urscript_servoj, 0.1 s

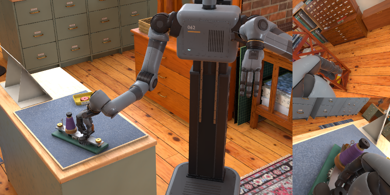R joints 14 11 15 81 -29 -103 99, 475 -502 85, 1 1 -100, -45 -89 -1, 19, tips 16 29 123, 25 65 124, 6 64 124, -13 40 59. L joints 41 64 -19 130 57 -98 54, 556 215 430, 0 1 -100, -100 1 0, 96, tips 17 13 122, 29 -106 123, 6 -107 125, -18 -107 121. Torso joints 724. Base. Camera 1977 251 1094, -85 -26 -45, -27 96 -3
servoj([0.2428, 0.1873, 0.2609, 1.4090, -0.5010, -1.7988, 1.7243]) # right
rq_move(205) # right
set_thumb([0.016, 0.029, 0.123]) # right
set_index([0.025, 0.065, 0.124]) # right
set_middle([0.006, 0.064, 0.124]) # right
set_ring([-0.013, 0.040, 0.059]) # right
servoj([0.7125, 1.1220, -0.3237, 2.2749, 1.0005, -1.7019, 0.9425]) # left
rq_move(0) # left
set_thumb([0.017, 0.013, 0.122]) # left
set_index([0.029, -0.106, 0.123]) # left
set_middle([0.006, -0.107, 0.125]) # left
set_ring([-0.018, -0.107, 0.121]) # left
set_torso([0.724])
set_base([0.000, 0.000, 0.0000])

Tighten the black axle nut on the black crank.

servoj([0.4075, 0.1748, 0.3775, 1.2062, -0.5367, -1.9417, 2.0085]) # right
rq_move(244) # right
set_thumb([0.018, 0.041, 0.120]) # right
set_index([0.025, 0.060, 0.123]) # right
set_middle([0.006, 0.060, 0.122]) # right
set_ring([-0.013, 0.041, 0.058]) # right
servoj([0.7131, 1.1223, -0.3225, 2.2770, 1.0019, -1.7039, 0.9440]) # left
set_base([0.000, 0.000, 0.0003])
